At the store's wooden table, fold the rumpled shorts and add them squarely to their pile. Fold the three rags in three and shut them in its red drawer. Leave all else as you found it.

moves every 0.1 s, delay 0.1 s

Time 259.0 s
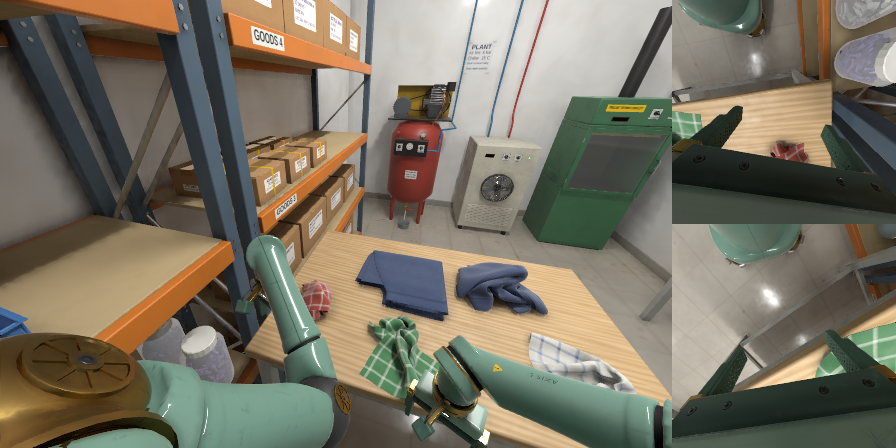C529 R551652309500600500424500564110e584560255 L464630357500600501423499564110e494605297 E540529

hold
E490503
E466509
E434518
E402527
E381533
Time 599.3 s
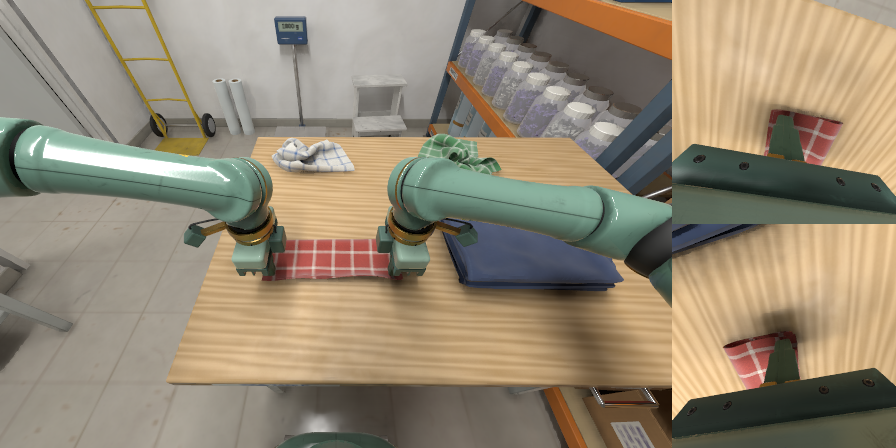C550 R529610311500600500500500400000e598558292 L468610311500600500500500600000e401530295 E500550

hold
hold
hold
R500501500 L500502500
R500502499 L500503498
R500501493 L500503493
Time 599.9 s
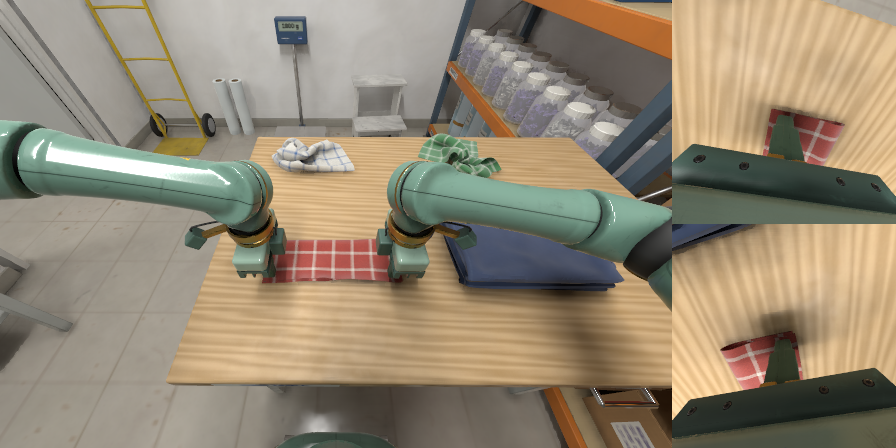C550 R529611311500600500500500400000e598559292 L468611311500600500500500600000e401531295 E500550

R500501488499500500500 L500503488499500500500
R500501486e501503498 L500502485498500500500
R500501484498500499500e502503498 L499502483498500500500
R500501477497500500500 L500503477496500500500
R500501470495500500500 L500503470495500500500
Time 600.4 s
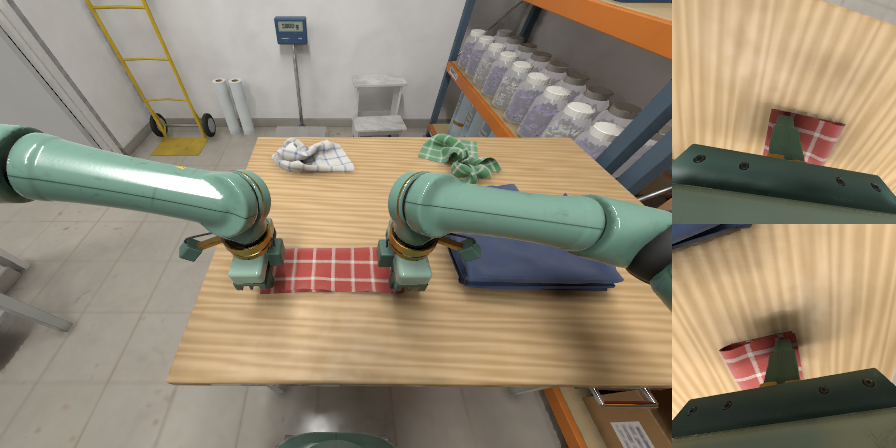C550 R528611304500600498500498400000e599560291 L468611304500600498500502600000e401531294 E500550

R501501467494500500500 L500503466494500500500
R501501467494500500500 L500503466494500500500
R500501467494500500500 L500503466494500500500
R500501467494499499500 L500503466493500500500
R500501466494499499500 L499503466493500500500
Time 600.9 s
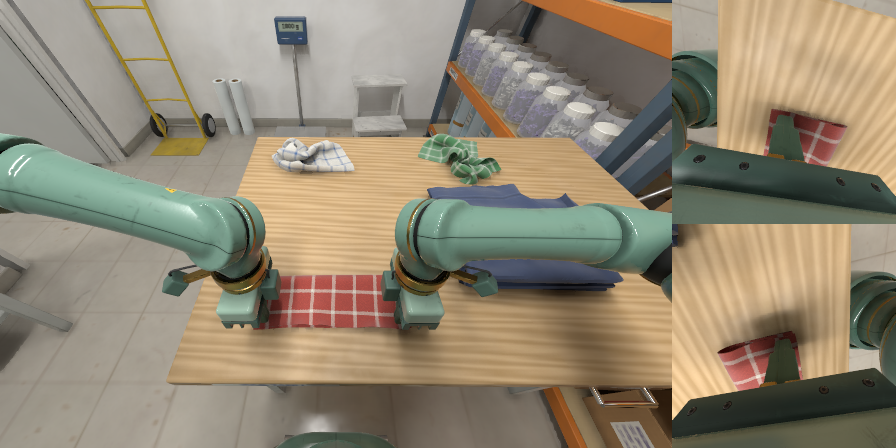C550 R529611285500599488500488401000e601559290 L468611286500599488500512599000e400531294 E500550

R500501468494500500500e500506497 L499503468494500501500
R501501480 L499503479
L500504491
R500502498
hold
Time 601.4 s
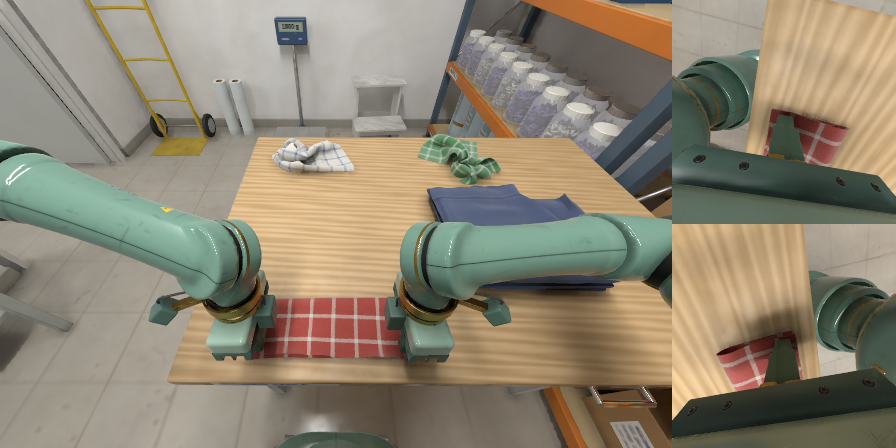C550 R529611277500599484500484401000e601560290 L468611277500599484500516599000e401531295 E500550

R500499499 L500501498
R501483502501500500500 L499485501500500500500
R502467507503501500514 L498469507503499499514
R503468515505506500507 L499468517505493499507
R505477521505511501500 L500476525506487499500
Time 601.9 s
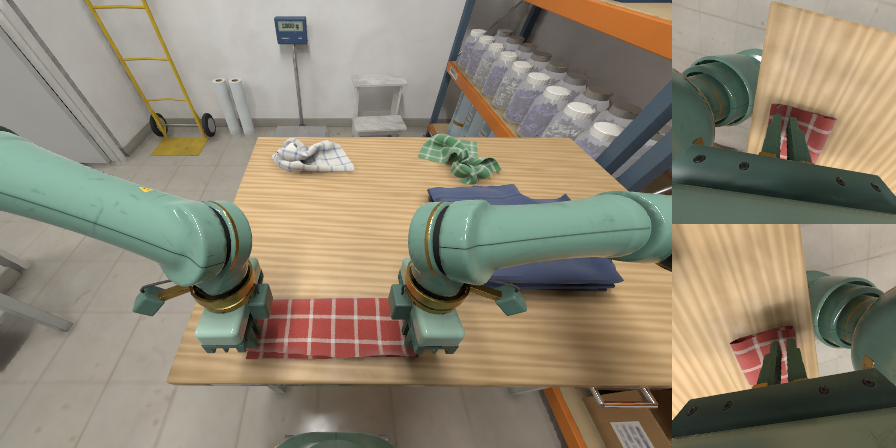C550 R529602280500599487499487401014e601554292 L467602279501599487498513599014e399526293 E500550

R506482525505513501500 L501481530506485499506
R506482525505514501511 L501482531506485499511
R506482525505514501500e508488496 L500482531506485498500
R506482525505514501504e508489496 L500482530507485498505
R506482526505514500500e505487498 L500482530507485499500
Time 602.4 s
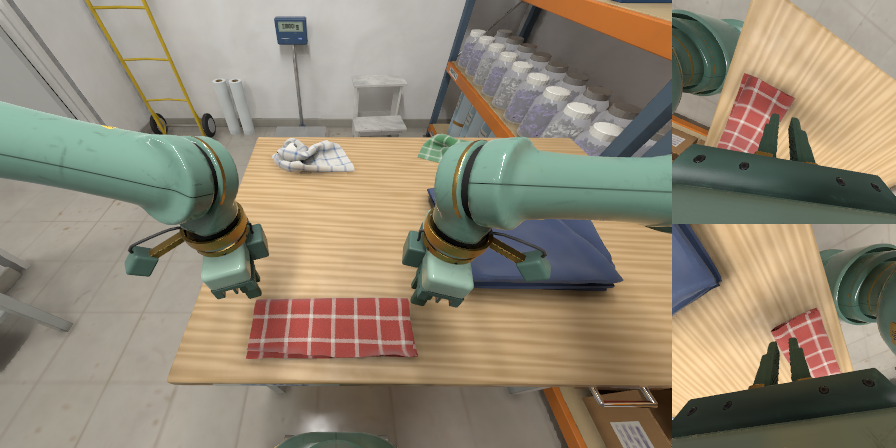C550 R533591293496600497473496404020e606544290 L467592296506600499470503595020e396517289 E500550

R506481526506514500505 L501482530507485499504
R507482525506514501500 L500482530507485498500
R507482525506514501505 L500481531507485498505
R506482525506513501500 L500481530506485499500
R506482525505513501505 L499482530506485499505
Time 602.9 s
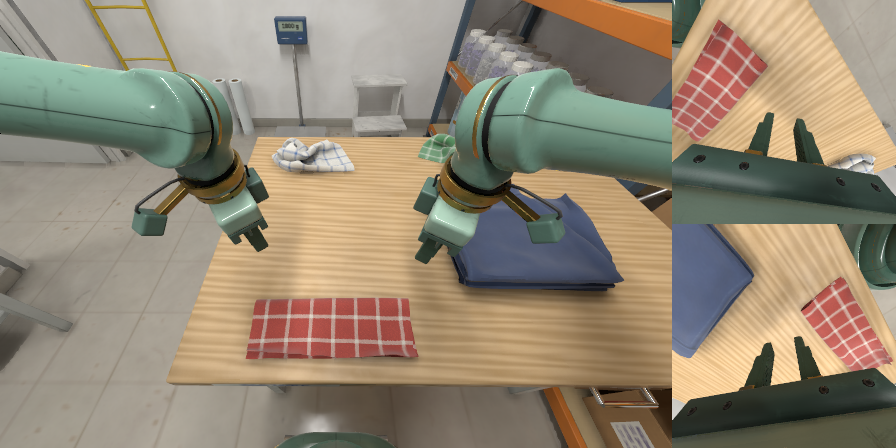C550 R536581307495599509449505414029e609536288 L468581313507599513444493582029e396511286 E500550

R507482525505514501500 L499482530507485498500
R507482525506514500505 L499481530507485498505
R507481525506514500500 L499481530507485499500
R507481525506514501504 L499482530507485499505
R507481525506514501500 L500482530507485499500
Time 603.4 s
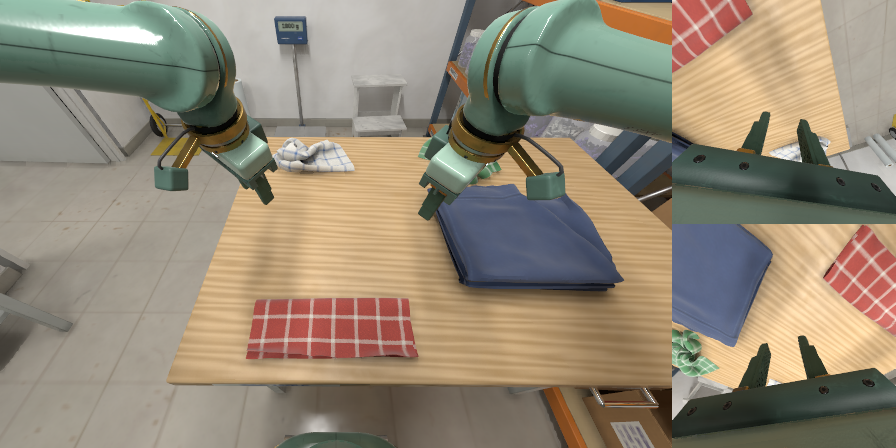C550 R540571322498598520428512432044e609529288 L467571330503596527422486561044e400505286 E500550

R506483523505513501500 L499482527507486499500
R503489514 L499488516504492499500
R501496504502502500500 L500496505
hold
L500500499501500500500
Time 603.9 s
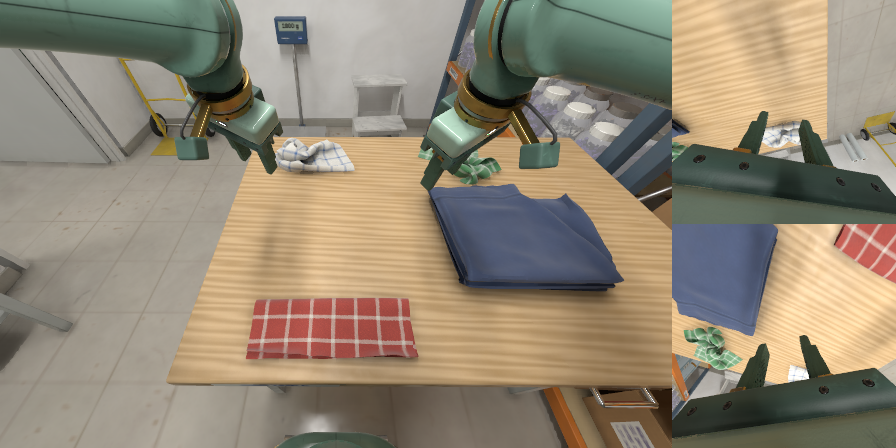C550 R542565330500597526418515444043e608525288 L467566340500594534413483547044e404502287 E500550

hold
hold
B500500499
B502496494
B506488485
B510480474
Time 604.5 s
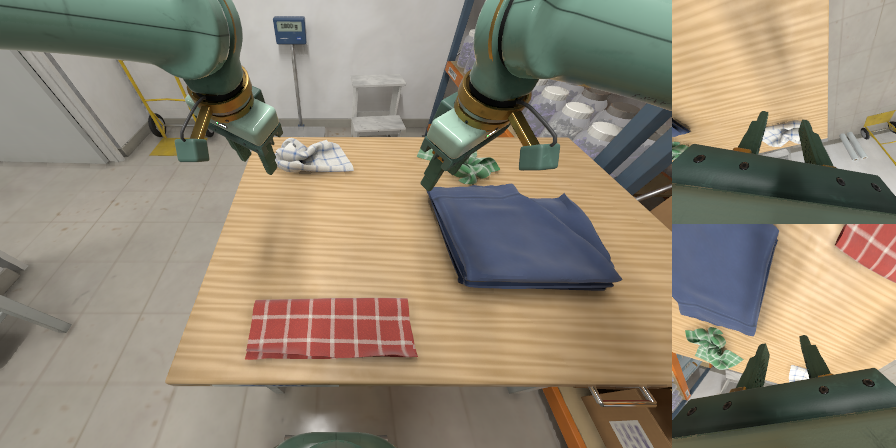C550 R542565330500596526418515444043e609525288 L467566340500594534413483547044e405502287 E500550

B513473464
B516467458
B517463453
B517461451
B518461451
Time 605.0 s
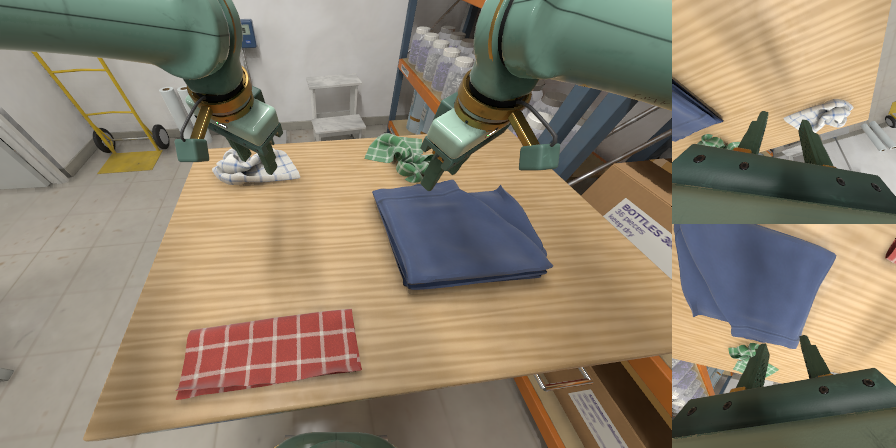C550 R542565330500597526418515444043e608525288 L467566340500594534413483547044e404502287 E500550

B517464454
B514469460
B511476468
B508483478
B505491489
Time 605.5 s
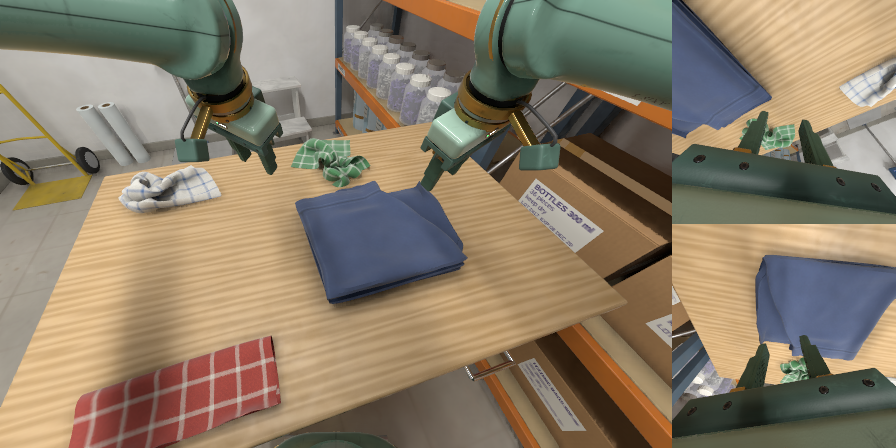C550 R542565330500597526418515444043e608525288 L467566340500594534413483547044e405502288 E500550

hold
hold
hold
hold
hold
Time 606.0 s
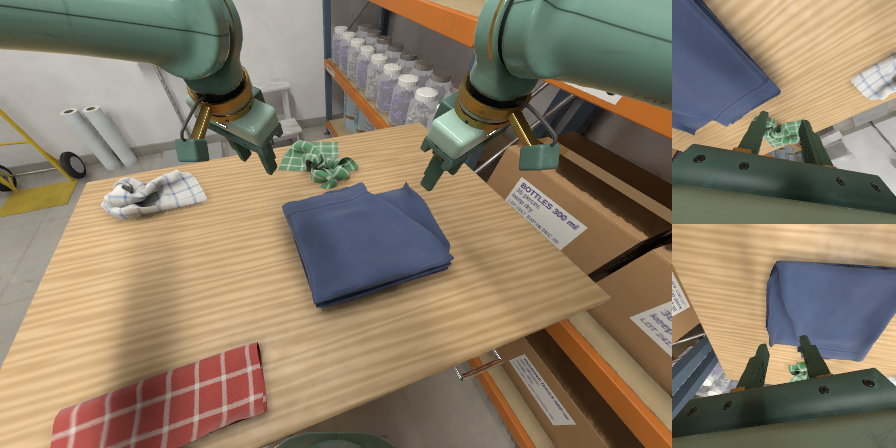C550 R542565330500596526418515444043e608525288 L467566340500594534413483547044e404502287 E500550

hold
hold
hold
hold
R500504500e501499500 L500504500e499507503
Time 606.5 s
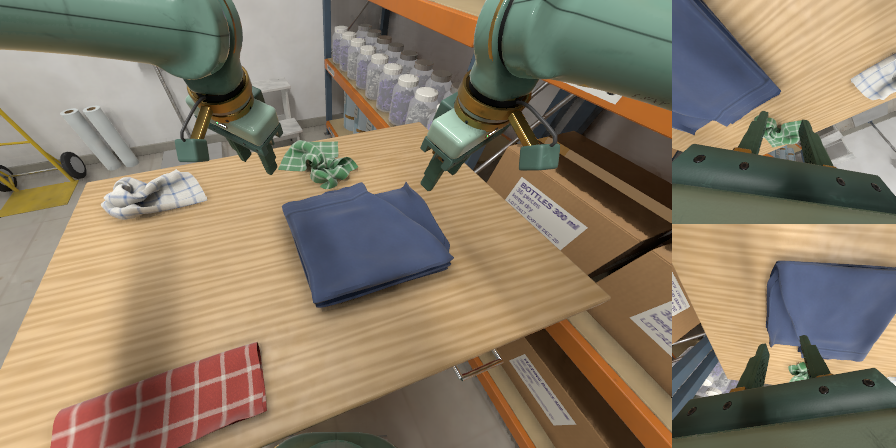C550 R542565330500597526418515444043e608525288 L467566340500594534413483547044e404502287 E500550

R500512500e502500501 L500512500e497518506
R500520501499500500500e502505503 L500521501499500500500e495527509
R500524501e502510504 L500524501e495531510
R500522500e503512504 L500523500e494530510
R500518498e503510503 L500519498e495525508
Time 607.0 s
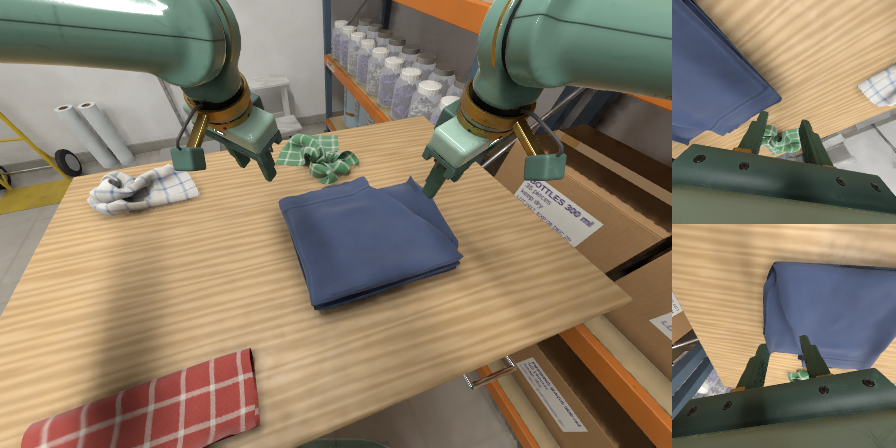C550 R542566325500597525418515444043e609518284 L467567335500594533413483547044e402504286 E500550

R500511498501500500500e502505502 L500511498501500500500e496517505
R500503498e501499499 L500502498e498509502
Re500497499
R500498498
hold
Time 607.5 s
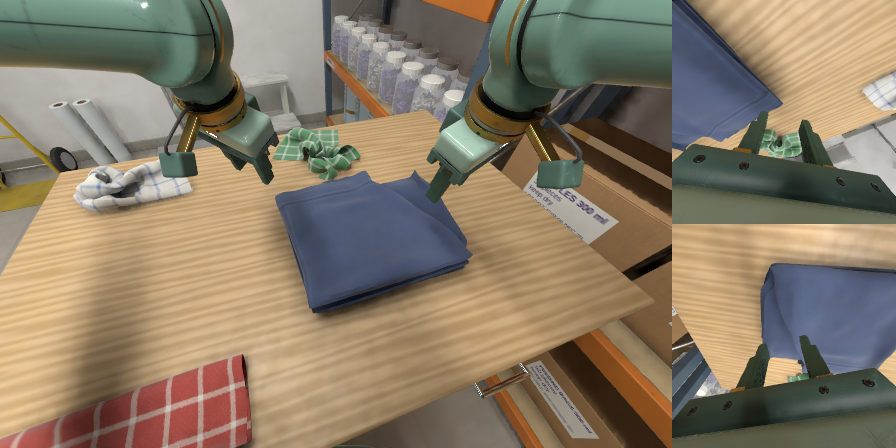C550 R542564322500596526418515444043e610515282 L467565332500594535413483547044e400506286 E500550

hold
R495500504 L498503510501494499500
R491500507500500501500 L495505520503487498500
R489502509 L494507524503485498500
R489502510500500502500 L495507524503485498500
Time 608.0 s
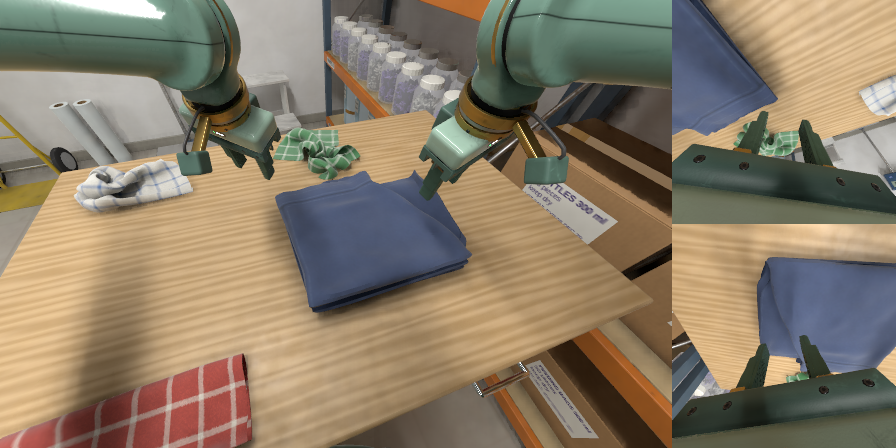C550 R540565324499597526418514444043e608515284 L466567338497593536408484535044e402507287 E500550

R489501509 L495506524504485498500
R489500508500501501500 L495506524504485498500
R489501509500501501500 L495506524504485498500
R489501509 L495506523503485498500
R489501509500500502500 L495506523503485498500
